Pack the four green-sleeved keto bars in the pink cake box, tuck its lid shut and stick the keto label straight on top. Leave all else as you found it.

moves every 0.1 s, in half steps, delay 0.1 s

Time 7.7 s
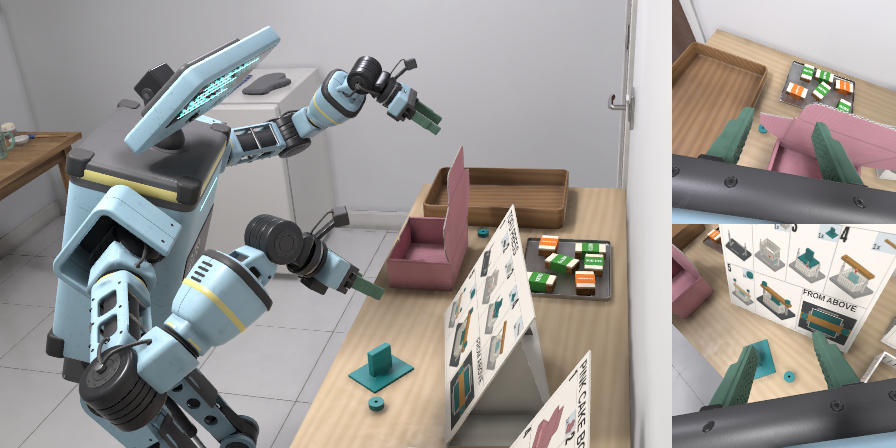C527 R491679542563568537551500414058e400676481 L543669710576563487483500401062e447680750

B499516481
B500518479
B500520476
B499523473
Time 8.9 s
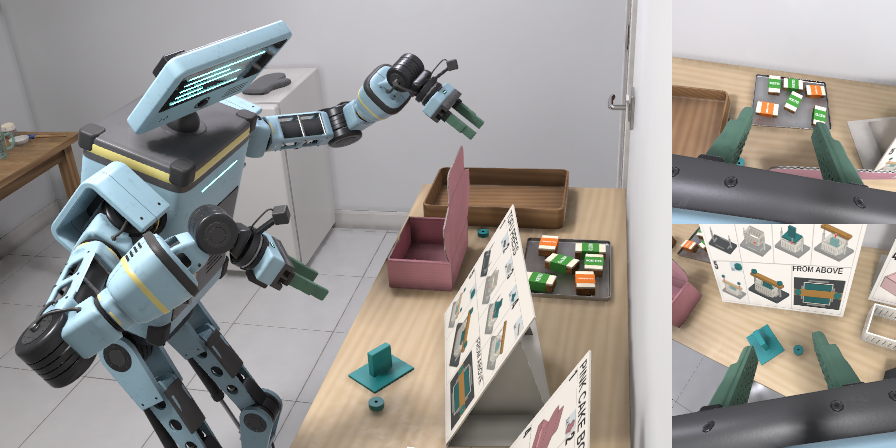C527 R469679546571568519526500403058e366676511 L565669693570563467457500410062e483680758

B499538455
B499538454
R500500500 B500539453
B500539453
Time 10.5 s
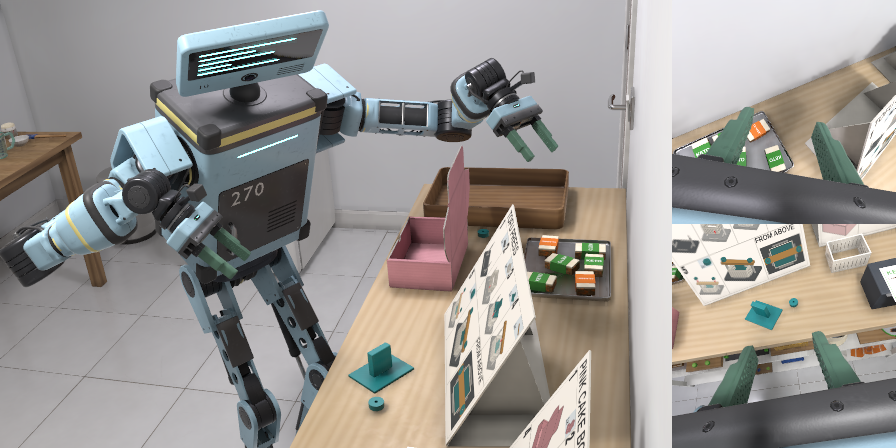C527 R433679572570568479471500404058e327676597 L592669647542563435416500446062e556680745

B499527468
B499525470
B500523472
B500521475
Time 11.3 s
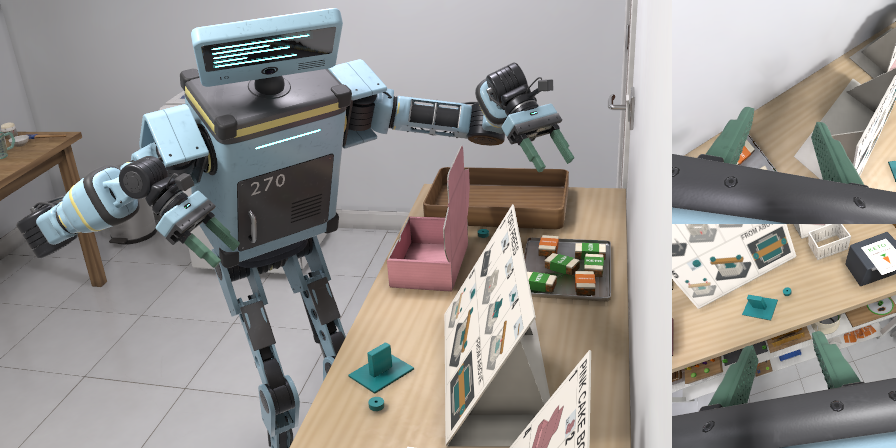C527 R425679583566568468456500410058e325676626 L594669631531563429408500460062e576680733

B500508491
B500505494
hold
hold
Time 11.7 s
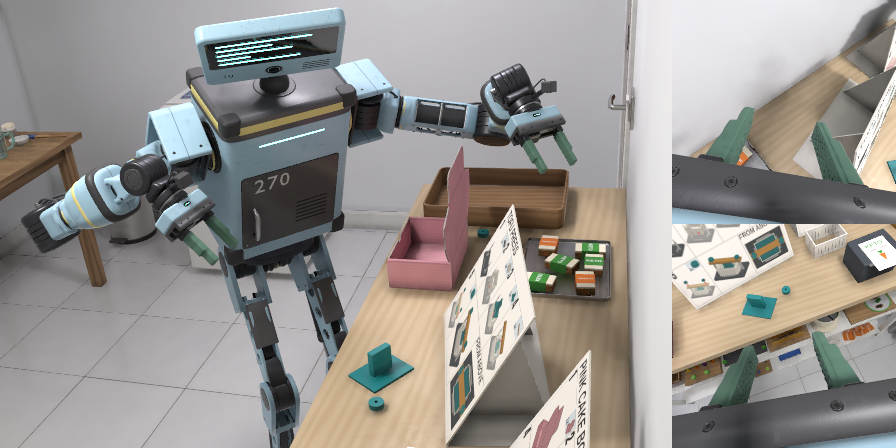C527 R425679585565568466454500411058e325676631 L595669629529563428407500462062e579680730

hold
hold
hold
L502520513501496501500
L504542528504490504500
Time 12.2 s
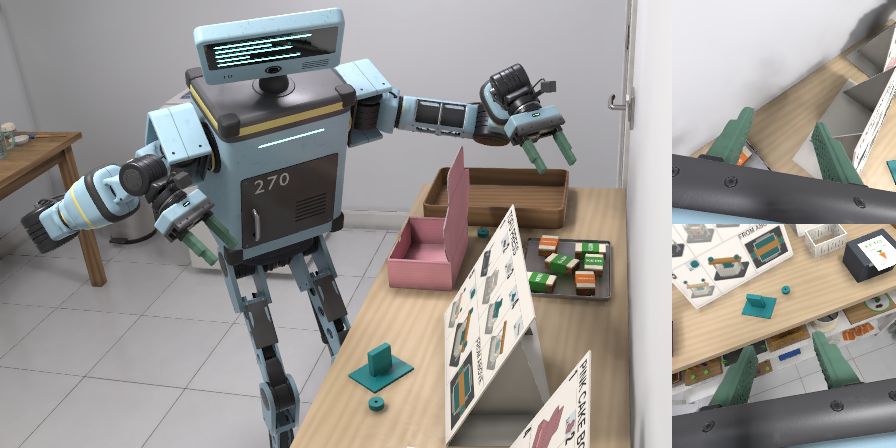C527 R425679585565568466454500411058e325676631 L595669629529563428408500462062e579681732

L505562544509486505500
L506576552509484505500
L509590561510480507500
L509598566510478510500
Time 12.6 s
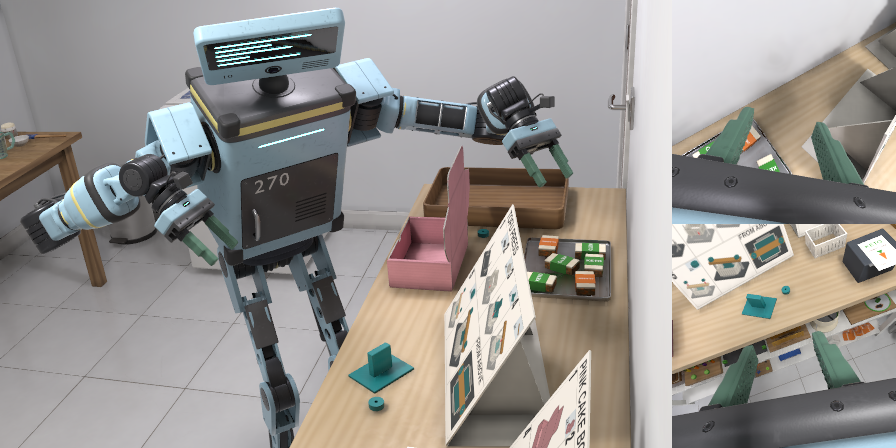C527 R425679585565568466454500411058e325676631 L596684639535568436413499452062e579684744

L507602571512476511500
L507602571513476510500
L506602569513478510500
L505600568513478510500
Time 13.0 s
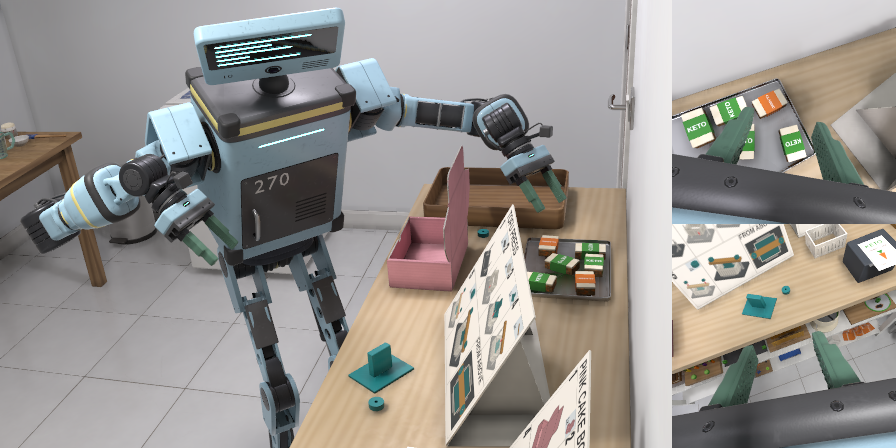C527 R425679585565568466454500411058e325676631 L598704652540575448422498438062e579685755

L506588561512480508500
L504574551509484505500
L504556540507488504500
L502540527504490504500
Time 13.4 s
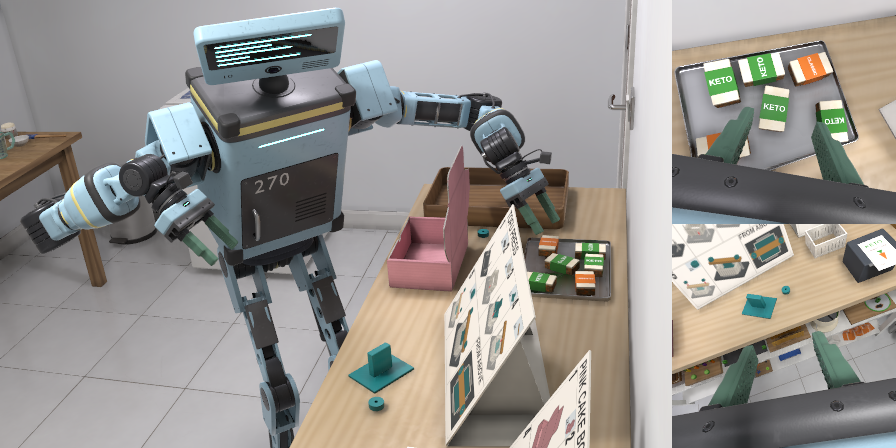C527 R425679585565568466454500411058e325676631 L599725666542582461433500426062e577683765

L502522516503494503500
hold
hold
hold
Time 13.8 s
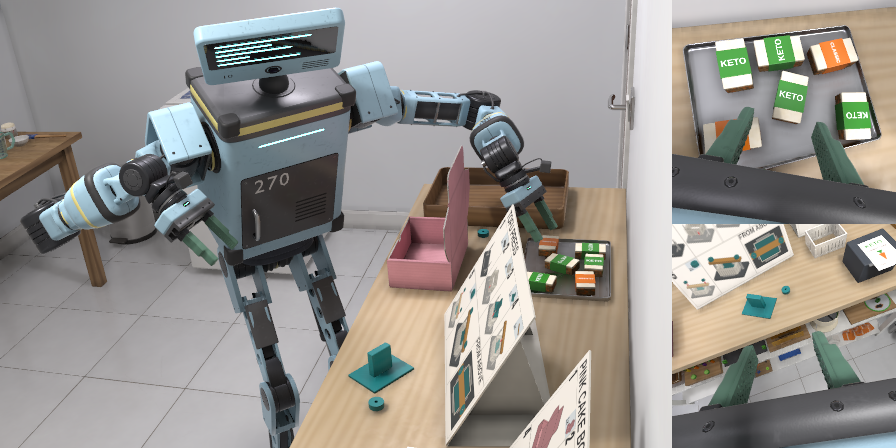C527 R425679585565568466454500411058e325676631 L599729669543583464435500424062e577683766

L511520483
L525542465500502500500e498540465
L532554461e496542460
L532554464e495538465
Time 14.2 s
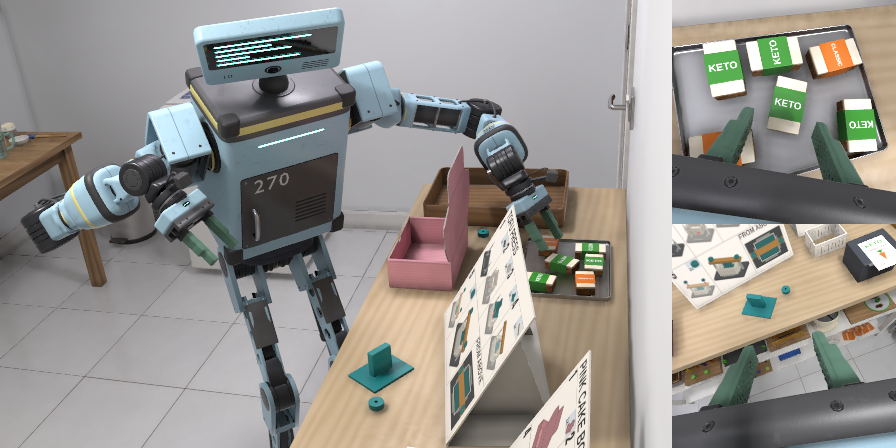C527 R425679585565568466454500411058e325676631 L603735664542583463435500424062e577687763

L525548474
L518538484
L511520491
hold
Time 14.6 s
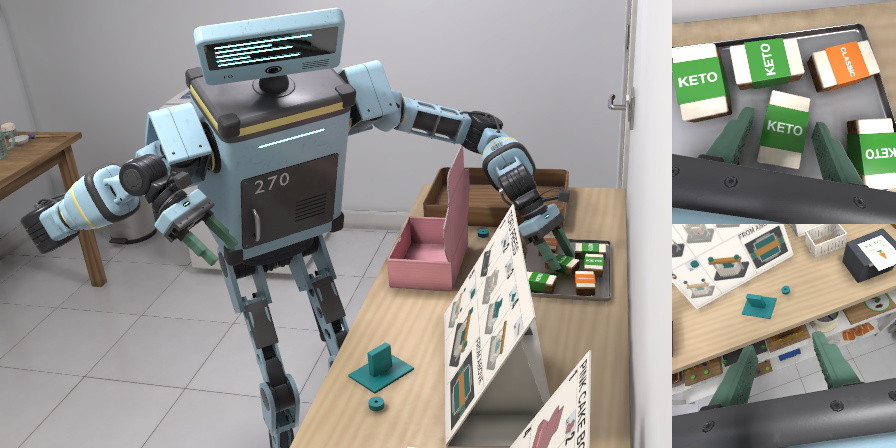C527 R425679585565568466454500411058e325676631 L608744659542583463435500424062e575694756

hold
L500500500500500500473
L500500500
hold
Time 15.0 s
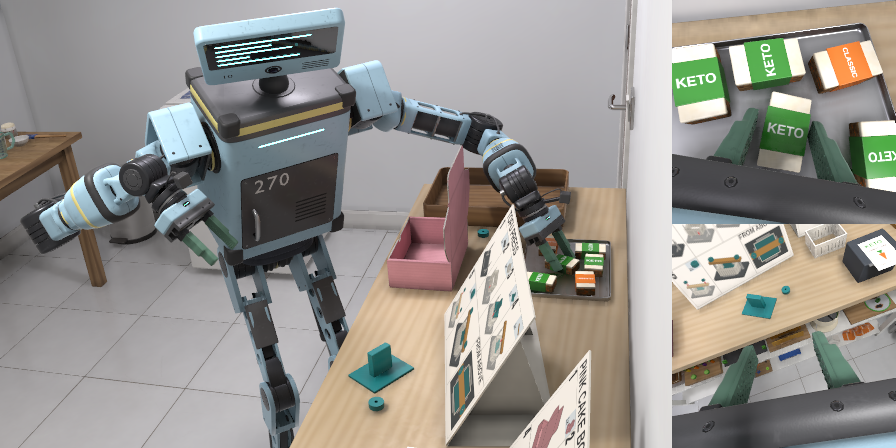C527 R425679585565568466454500411058e325676631 L608745659542583463435500424042e575695756

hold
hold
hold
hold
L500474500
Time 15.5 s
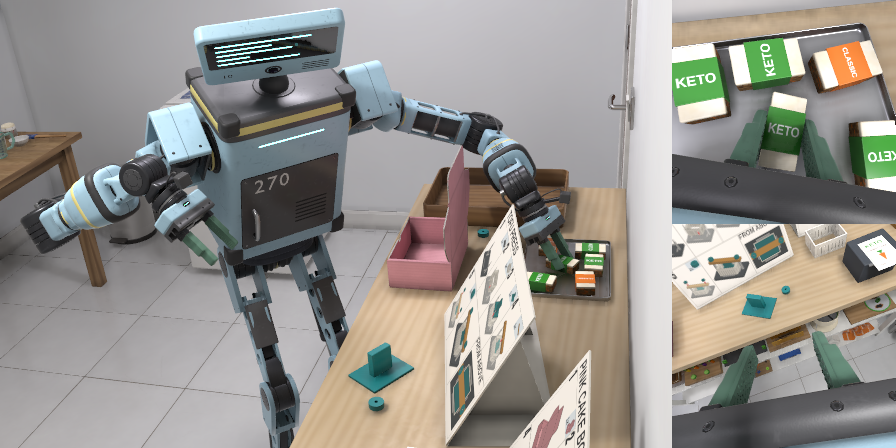C527 R425679585565568466454500411058e325676631 L608745659542583463435500424036e575695756

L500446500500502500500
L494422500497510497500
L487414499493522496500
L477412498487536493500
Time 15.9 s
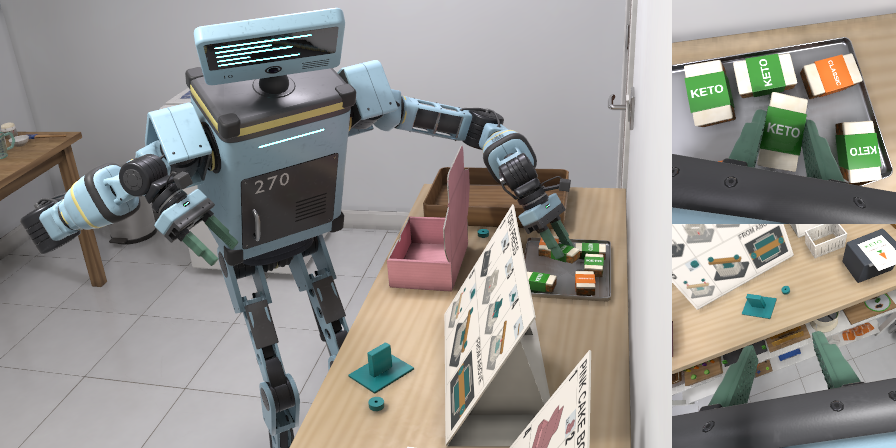C527 R425679585565568466454500411058e325676631 L607734659541582461432500427038e577691757

L470414499484546490500
L467416499483550489500
L466416498483550492500
L467424499484546493500
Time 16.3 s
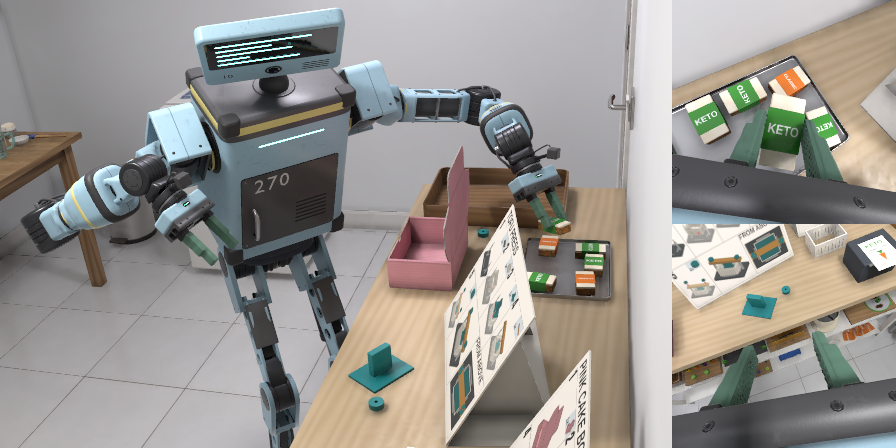C527 R425679585565568466454500411058e325676631 L601713659529573438410498456036e577673771

L473434502484540493500
L480450500489532495500
L487464499493522496500
L494482500496510499500
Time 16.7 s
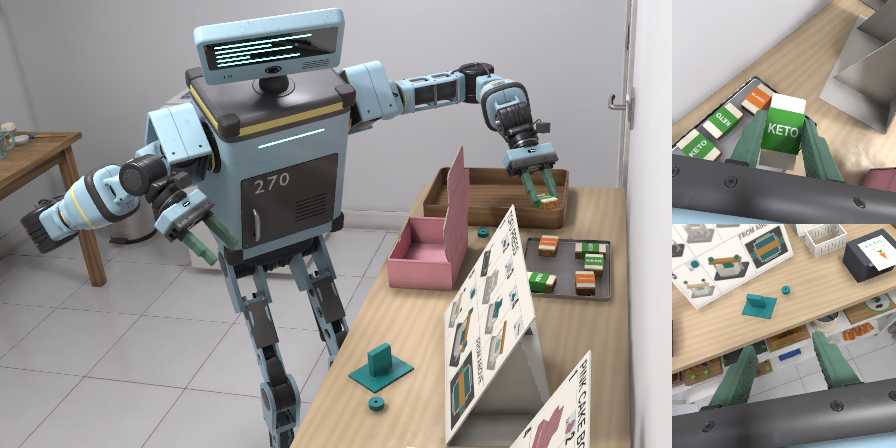C527 R425679585565568466454500411058e325676631 L595701659515566426402500480036e576665776

hold
hold
hold
B500499501
B496495510
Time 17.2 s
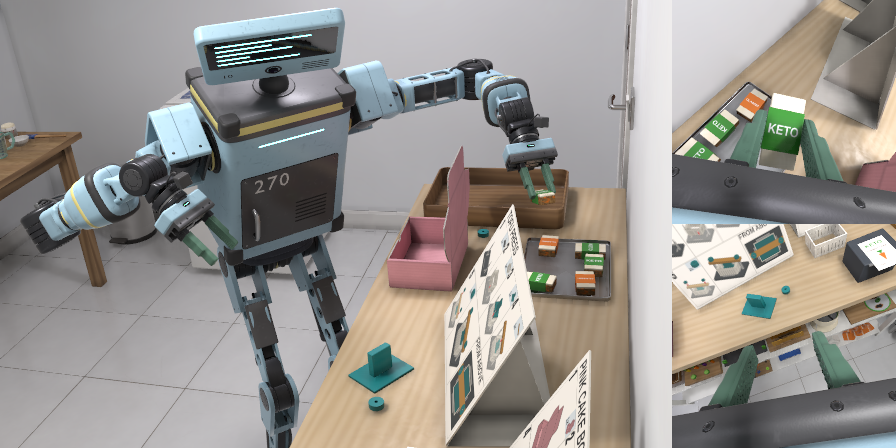C527 R425679585565568466454500411058e325676631 L595698659512565425401500485036e576663777

B490487525
L496496502 B485479542
B481473553
B479471558
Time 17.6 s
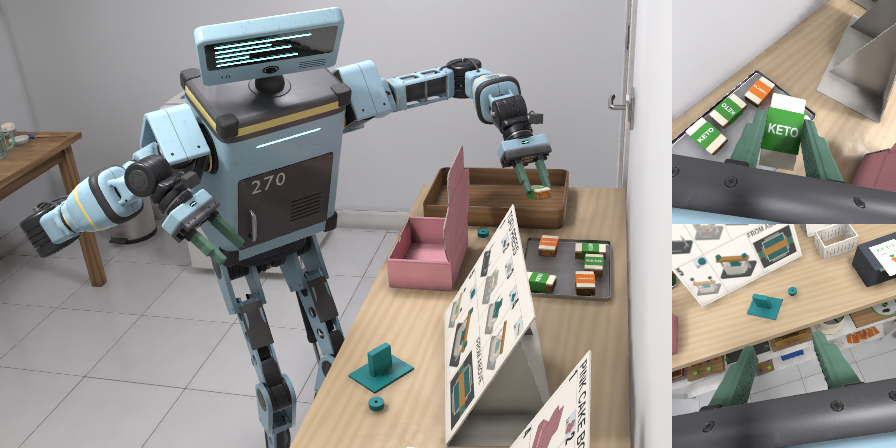C527 R430679585567568472462500407058e327676620 L592699675519565426403500476036e559663793

B480472556
B483476547
B488483533
B494492516
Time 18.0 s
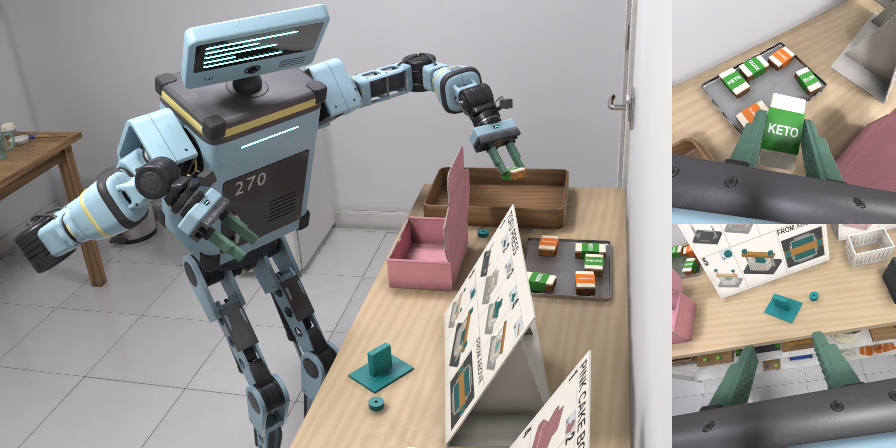C527 R437679587571568483477500403058e330676607 L584698701530564430408500461036e535663812

hold
hold
hold
hold
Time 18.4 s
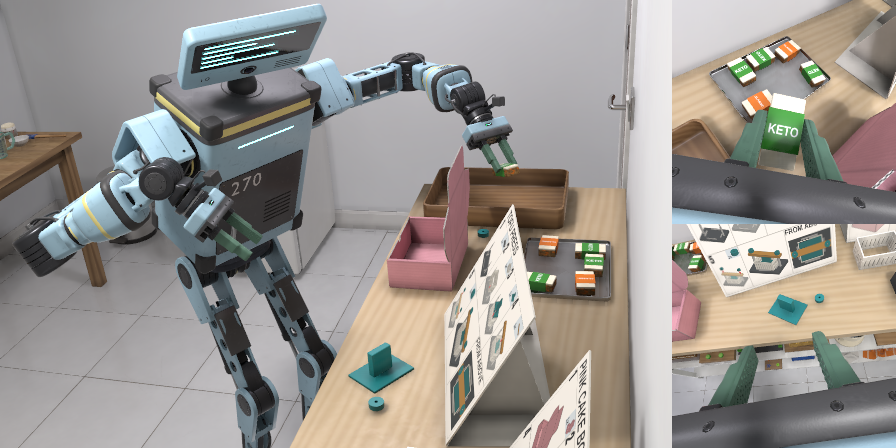C527 R439679588571568484479500402058e331676606 L584699704531565430409500459036e534663812

hold
hold
hold
hold
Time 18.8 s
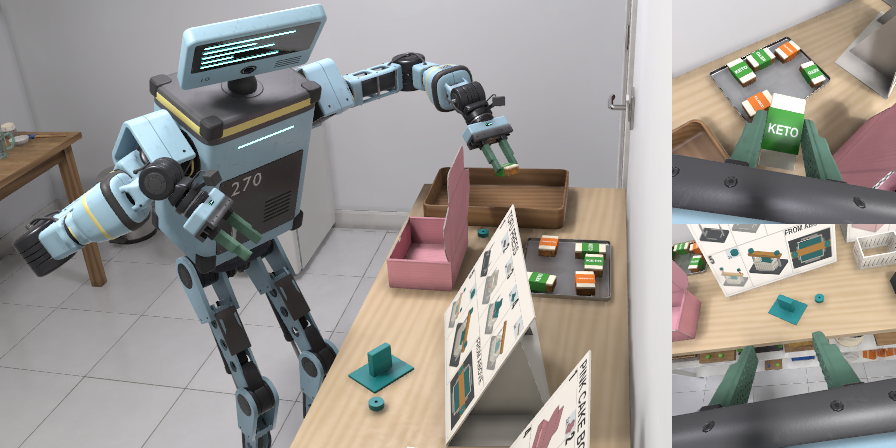C527 R439679588571568484479500402058e331676606 L583698704531565430409500459036e534663812

hold
L487478499503502500500
L473452499506506500500
L462426500508510500500
